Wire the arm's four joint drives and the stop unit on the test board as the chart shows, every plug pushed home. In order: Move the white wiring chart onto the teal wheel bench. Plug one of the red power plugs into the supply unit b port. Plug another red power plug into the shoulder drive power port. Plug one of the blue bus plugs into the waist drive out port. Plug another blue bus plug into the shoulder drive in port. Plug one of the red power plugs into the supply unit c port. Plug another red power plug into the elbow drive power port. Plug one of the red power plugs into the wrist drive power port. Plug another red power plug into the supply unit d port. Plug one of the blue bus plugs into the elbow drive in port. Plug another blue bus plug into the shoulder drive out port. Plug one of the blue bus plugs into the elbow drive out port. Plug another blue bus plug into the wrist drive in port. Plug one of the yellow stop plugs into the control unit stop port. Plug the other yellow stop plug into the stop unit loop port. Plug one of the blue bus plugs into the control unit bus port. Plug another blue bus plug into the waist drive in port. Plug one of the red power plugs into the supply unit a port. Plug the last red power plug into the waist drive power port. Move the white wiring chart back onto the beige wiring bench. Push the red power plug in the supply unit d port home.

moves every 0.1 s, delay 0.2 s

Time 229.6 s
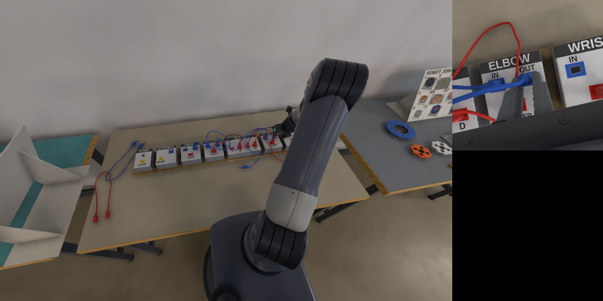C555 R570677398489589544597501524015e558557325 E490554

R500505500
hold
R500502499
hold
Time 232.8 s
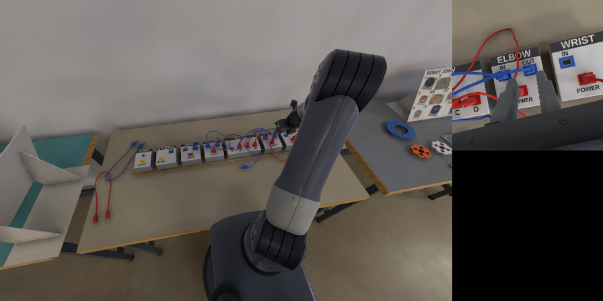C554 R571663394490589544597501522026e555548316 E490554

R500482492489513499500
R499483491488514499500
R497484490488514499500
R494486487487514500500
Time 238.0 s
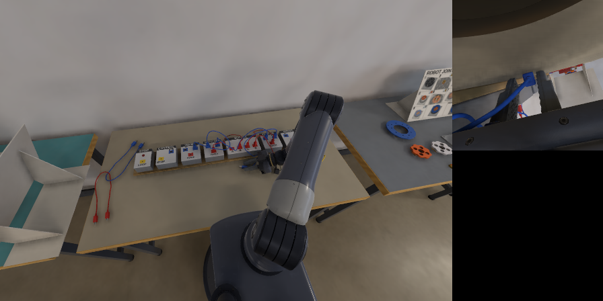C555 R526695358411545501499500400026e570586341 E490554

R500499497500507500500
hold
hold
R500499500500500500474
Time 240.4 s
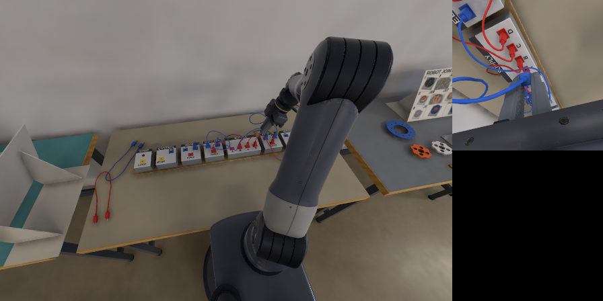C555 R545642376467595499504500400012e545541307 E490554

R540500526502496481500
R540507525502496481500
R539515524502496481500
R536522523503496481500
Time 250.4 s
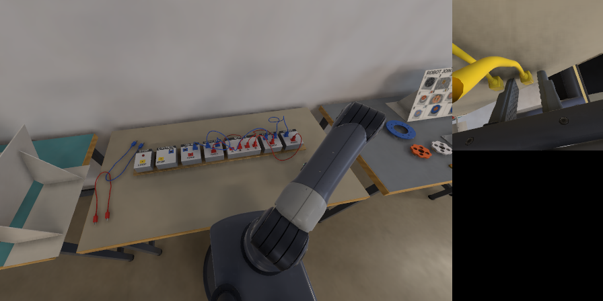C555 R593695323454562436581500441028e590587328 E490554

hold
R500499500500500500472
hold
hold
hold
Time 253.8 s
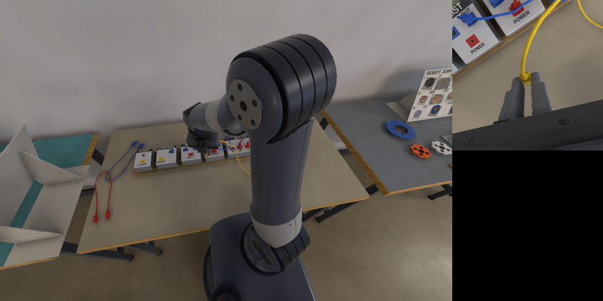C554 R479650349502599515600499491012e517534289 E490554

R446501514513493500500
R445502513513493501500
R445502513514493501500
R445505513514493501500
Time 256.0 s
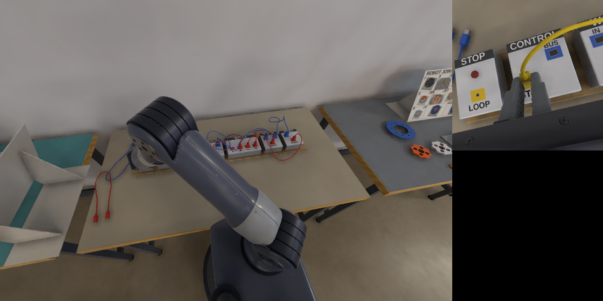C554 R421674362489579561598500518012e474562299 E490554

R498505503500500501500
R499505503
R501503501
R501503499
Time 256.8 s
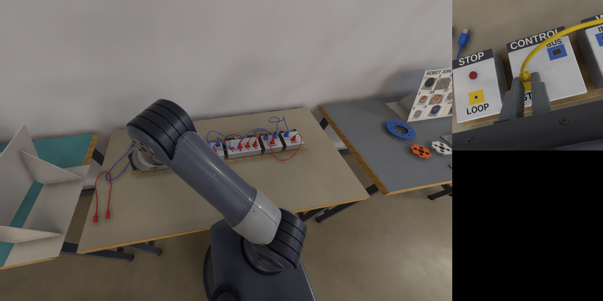C554 R420676363489578561598500518012e472564300 E490554

hold
R501501500
R502496500
R501494500
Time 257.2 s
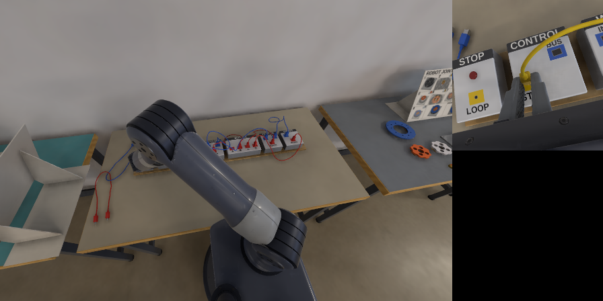C554 R420677363489578562598500518012e472565300 E490554

R501495499
R501498498
R501501499
R501503500
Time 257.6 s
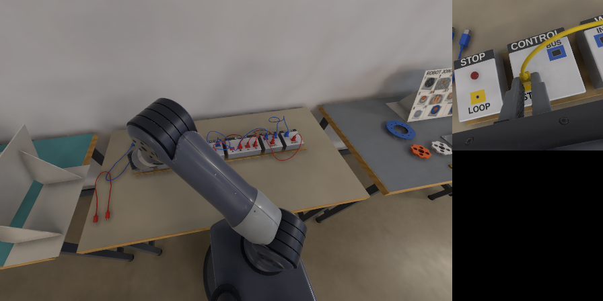C554 R420675363489579561598500518012e473563300 E490554

R501504500
R501504499
R501504499
R501504500
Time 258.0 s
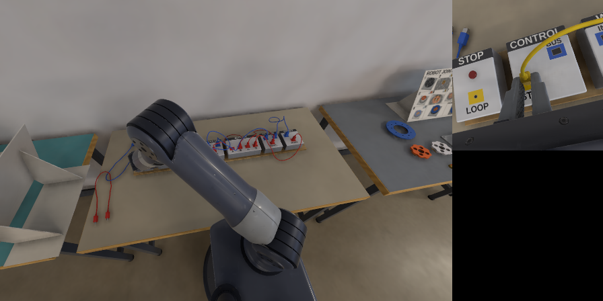C554 R420677363489579561598500518012e472564300 E490554

R501502500
hold
hold
R501503500
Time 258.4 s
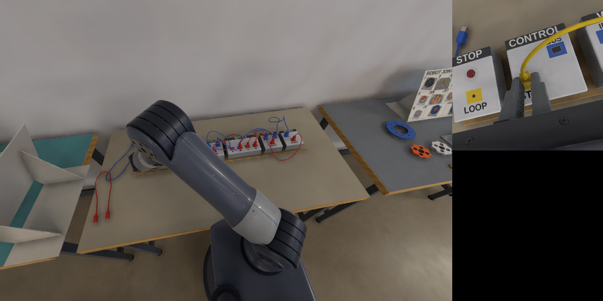C554 R420678363489579561598500518012e472565300 E490554

R501505500
R501506500
R501508500
R501509500
R501510500
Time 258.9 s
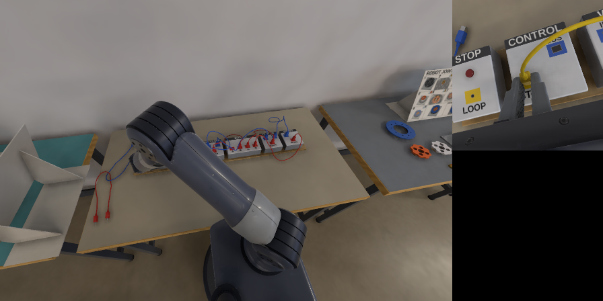C554 R420679363489578561598500517012e471566301 E490554

hold
hold
R501505500
R501502500
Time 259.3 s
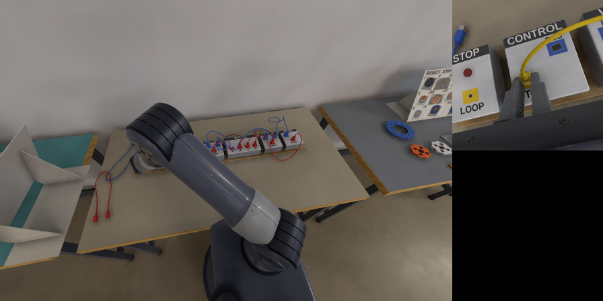C554 R420680363489578562598500517012e470567301 E490554

R501499500
R501497500
hold
R501497500
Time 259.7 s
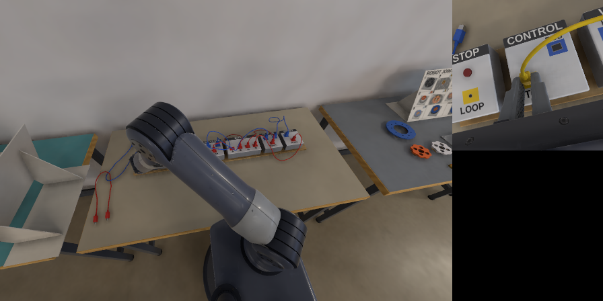C555 R420680363489579561598500518012e471566301 E490554

hold
hold
R501497500500500501514
R501497500500500501511
hold
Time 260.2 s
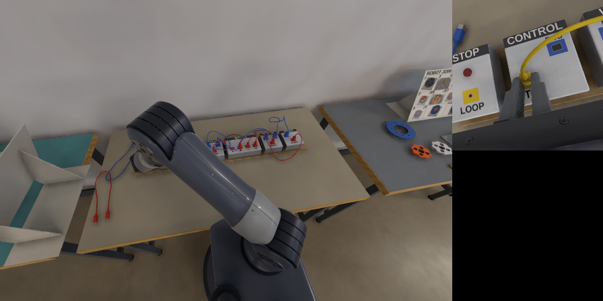C555 R420680363489579560598500518012e471566301 E490554

hold
R501495497
R502486494
R503474490
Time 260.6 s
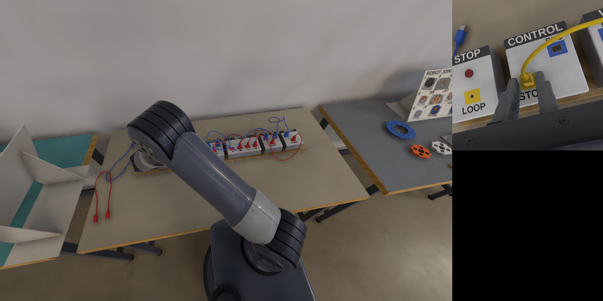C554 R420679363488579560598501518023e471566301 E490554

R504464487
R504457484
R504455483
R504461486
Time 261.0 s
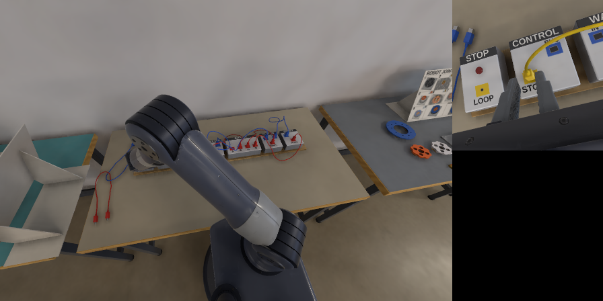C555 R421669359488579560598501518023e476558296 E490554

R503470489
R503481493500500499500
hold
hold
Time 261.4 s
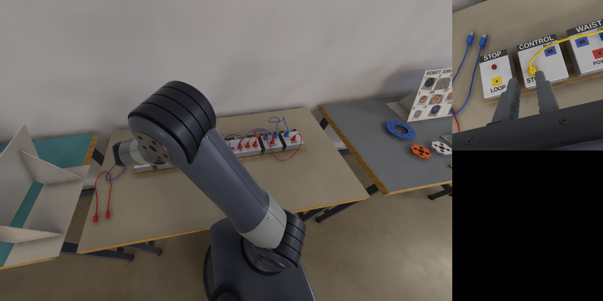C554 R422652353488579560598501518023e484548289 E490554

hold
hold
B500501500
B502508500
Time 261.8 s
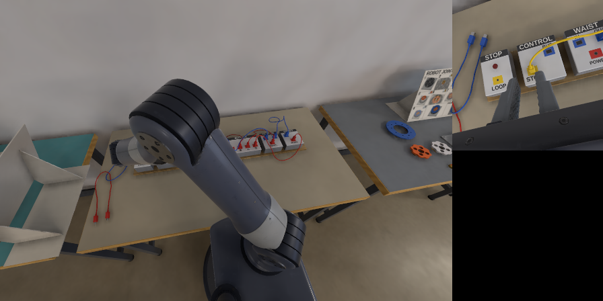C554 R422650352489579560598500518023e485547289 E490554

B505521500
B508535500
B510546500
R499500500 B511554501
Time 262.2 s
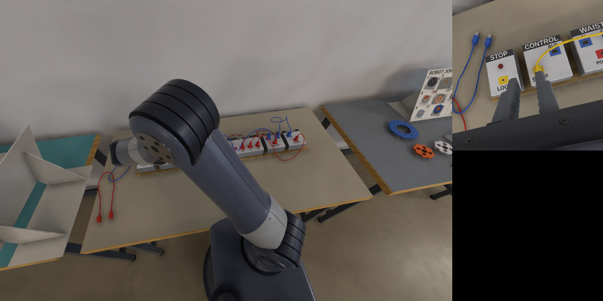C554 R422650352488579560598501518023e486548288 E490554

B512556501
B512556500
B511551500
B509541500
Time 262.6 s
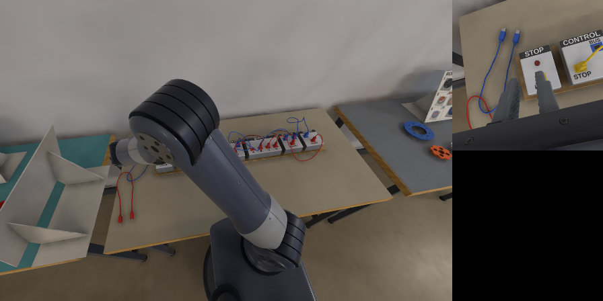C554 R422650352489579560598500518023e488548289 E490554

B506528500
B503514500
hold
hold
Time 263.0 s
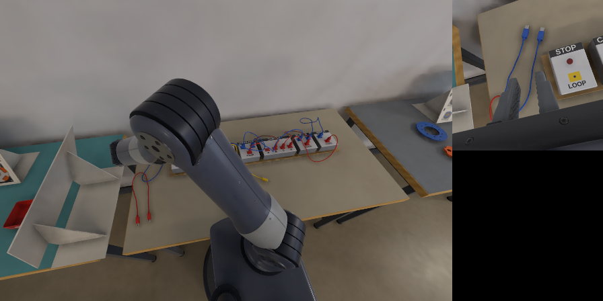C555 R423651352489579560598500518023e487547288 E490554

hold
R499500499
hold
hold
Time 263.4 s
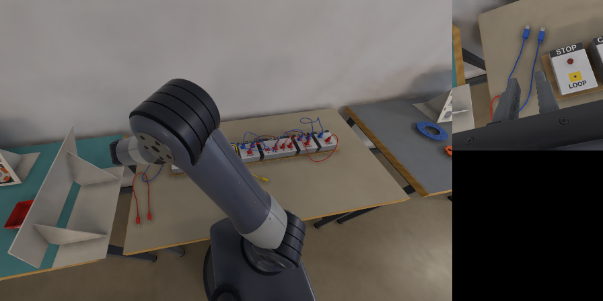C554 R422650352489579560598500518023e485547289 E490554

R510498499497498500509
R521497499493496499500
R532496499490493498500
R538497498487491496500
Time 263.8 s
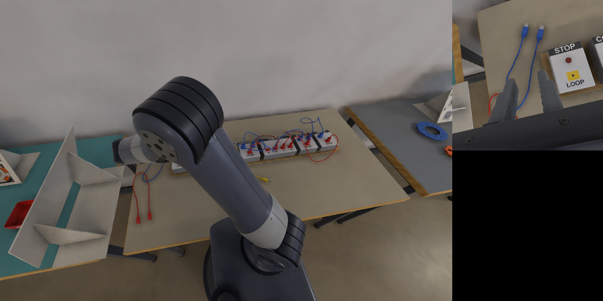C554 R425650352488581558598501520032e487547289 E490554

R540497497486492496500
R539497497487492496500
R542498497487491495500
R543499497486490494500
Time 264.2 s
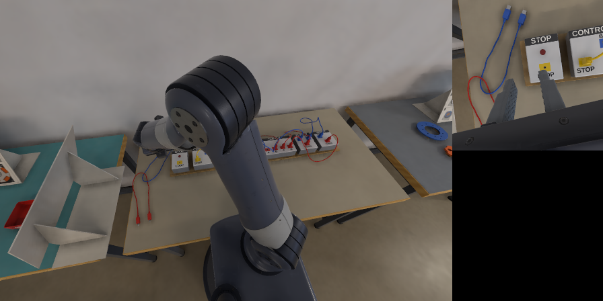C554 R441649351486591540595501531032e498541290 E490554

R545499498485490493500
R547499497485490492500
R548500497485489492500
R547502497486489492500
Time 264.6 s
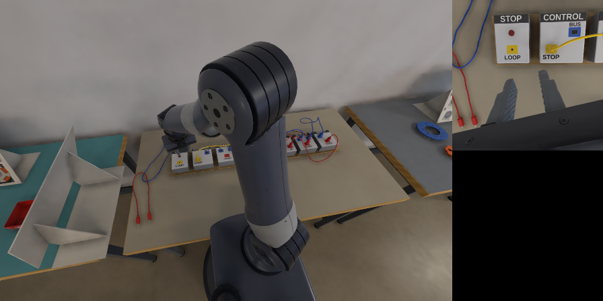C554 R460649350491598518589500545032e508537291 E490554

R548503498487490491500
R548504497487490489500
R548505497487489489500
R548507498487489488500
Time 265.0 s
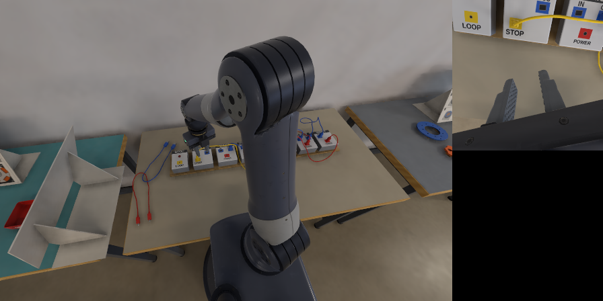C554 R480650349501600497582501558032e514537295 E490554

R547510498488490488500
R547512498488490488500
R546515498489489487500
R544518499490489486500
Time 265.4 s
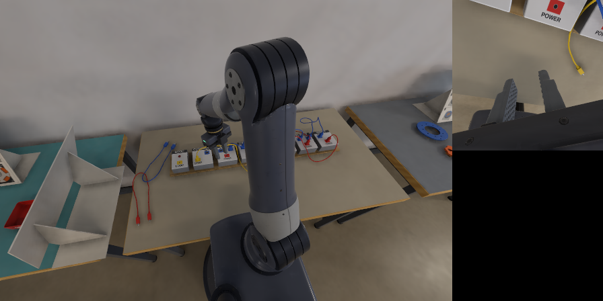C555 R500653348519596479572501570032e515540302 E490554

R542523499490489486500
R540526498490489486500
R537530498491489486500
R534533498492489485500
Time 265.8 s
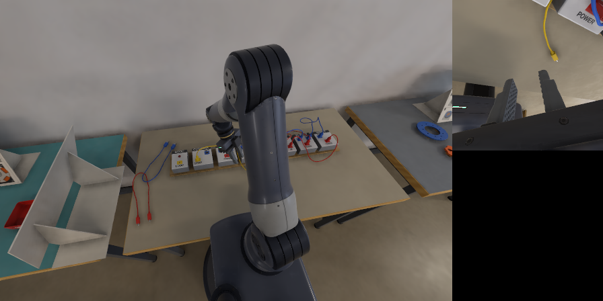C555 R519662347540586469560501580032e515546313 E490554

R531535498493489485500
R528535498494490485500
R524530497495491488500
R519524496497493491500
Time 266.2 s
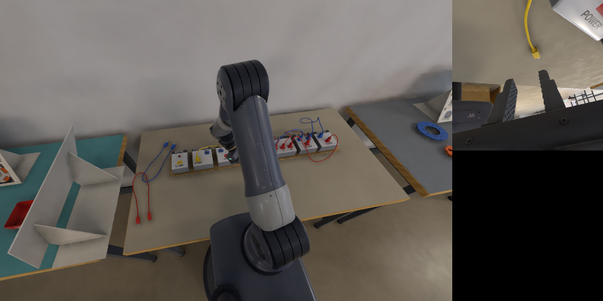C555 R533677346562571467547501589032e510558327 E490554

R515517496499496495500
R510511496
R506505497500500500500
hold
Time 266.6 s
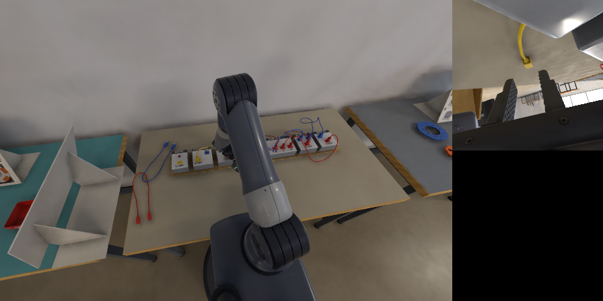C555 R540686344572562469539500592032e507570335 E490554

hold
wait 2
R511504495500500500496
R521508491
R522511491
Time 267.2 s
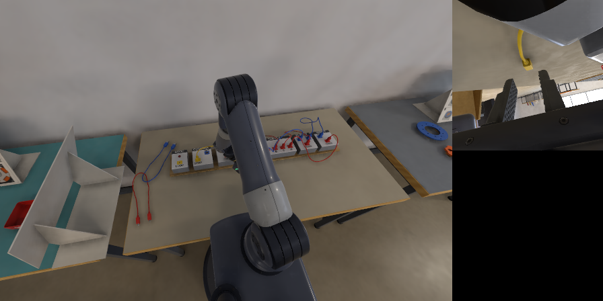C555 R541687344572562469539500592032e508571336 E490554

R517512493501499500500
R511512495
R507510496
R504506498
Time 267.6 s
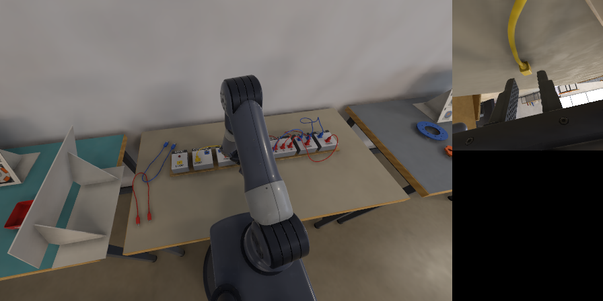C555 R549692340573562469539500592028e512574339 E490554

R502504499
hold
hold
hold
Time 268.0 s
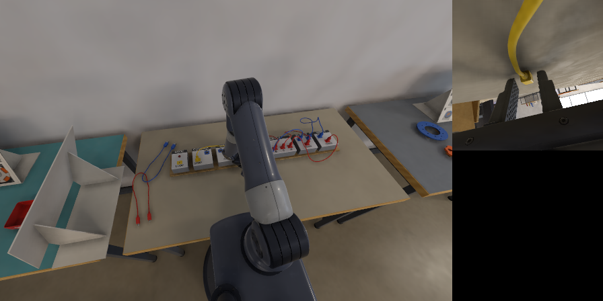C555 R551695340573562470539500592028e512576341 E490554

R501499500500500500472
hold
R500500499
R500500499
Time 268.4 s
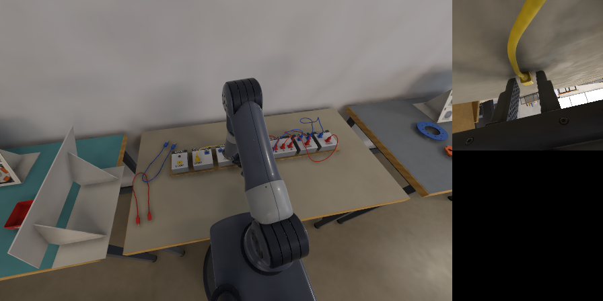C555 R551695340573562470539500592021e512576341 E490554

hold
hold
R499494499500500501500
R497483500
R493471502501499504500
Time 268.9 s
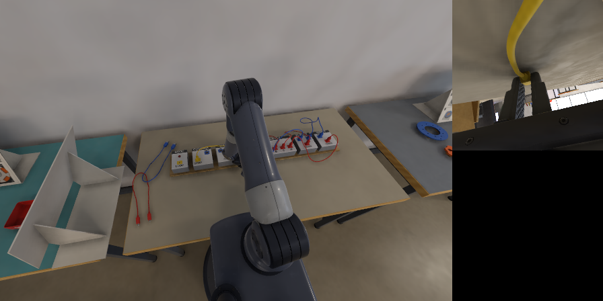C555 R551695340573562470539500592012e512576341 E490554

R486461503504496510500
R480455504506494514500
R475456505506494516500
R472458506505494517500
